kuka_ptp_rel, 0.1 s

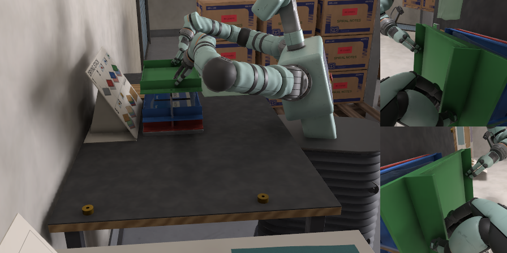R joints 89 65 -46 94 132 -75 -53, 603 -124 1011, 55 19 -81, -33 94 0, 0, tips 13 32 103, 18 45 104, 5 45 103. L joints 106 86 -67 133 94 -64 18, 504 153 1010, 55 19 -81, -33 94 -1, 0, tips 14 -33 103, 19 -45 104, 4 -46 103. Torso joints 138. Base. Camera 44 1509 1444, 27 -88 -39, -96 -28 -3

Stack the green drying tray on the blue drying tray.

R: PTP_REL {A1 -0.13, A2 0.05, A3 0.03, A4 0.14, A5 -0.08, A6 0.10, A7 -0.01}
R: GRIP(0.0)
R: SET_index({index_x -0.6, index_y -2.3, index_z -2.0})
L: PTP_REL {A1 -0.13, A2 0.09, A3 -0.01, A4 0.18, A5 -0.21, A6 0.08, A7 0.10}
L: GRIP(0.0)
